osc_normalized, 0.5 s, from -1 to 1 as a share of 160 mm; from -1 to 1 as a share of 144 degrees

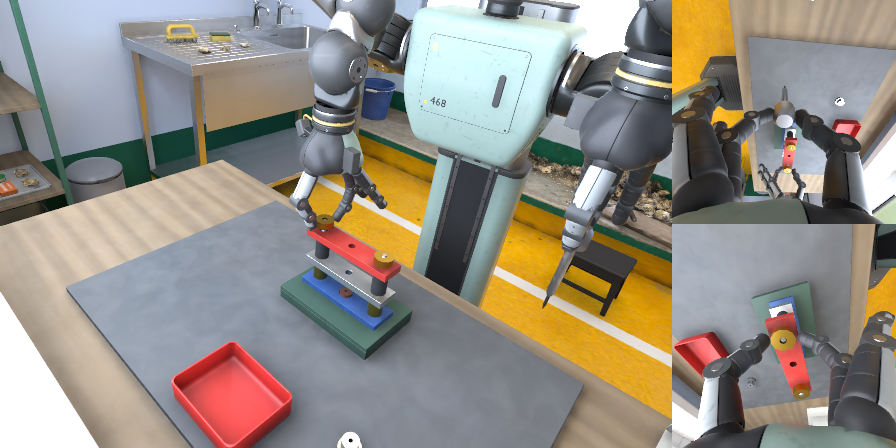R 519 -43 168, 0 0 -100, -96 29 0, 31, tips 0 -26 145, 23 96 135, 0 23 147, -23 98 133. L 514 290 295, 0 -1 -100, 99 -10 1, 20, tips 0 20 145, 23 -78 145, 0 -17 146, -23 -78 145. Base. Camera 997 300 532, -70 -47 -54, -60 80 8

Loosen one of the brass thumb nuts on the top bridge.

[0.005, 0.006, -0.003, -0.004, -0.003, -0.422, 0.50, 0.000, 0.000, 0.000, 0.000, 0.000, 0.000, 0.000, 0.000, 0.000, 0.000, 0.010, -0.009, 0.000, 0.000, 0.000, 0.000, 0.000, 0.000, 0.92, 0.000, 0.000, 0.000, 0.000, 0.000, 0.000, 0.000, 0.000, 0.000, 0.000, 0.000, 0.000, 0.000, 0.000, 0.000]
